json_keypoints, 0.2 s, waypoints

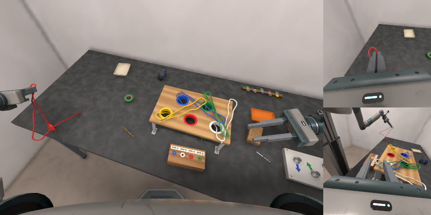R 371 -357 231, 0 94 -33, 100 0 -1, 45. L 578 600 249, 81 12 -57, 14 -99 0, 4. Base. Head 0 54. Camera 125 0 744, 58 0 -81, 0 -100 0
{"right": {"points": [370.8, -470.6, 270.7, 338.0, -357.2, 231.6, 403.2, -357.4, 230.7]}, "left": {"points": [480.5, 585.5, 317.4, 579.9, 587.7, 249.1, 576.4, 611.6, 249.1]}, "base": [0.0, 0.0, 0.000], "head": [0.000, 0.950]}

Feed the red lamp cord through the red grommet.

{"right": {"points": [346.5, -518.4, 257.9, 310.5, -405.4, 220.7, 375.6, -403.7, 219.9]}, "left": {"points": [462.6, 568.3, 398.0, 560.6, 548.8, 330.8, 562.5, 568.7, 330.8]}, "base": [-0.1, -0.5, 0.000], "head": [0.000, 0.948]}
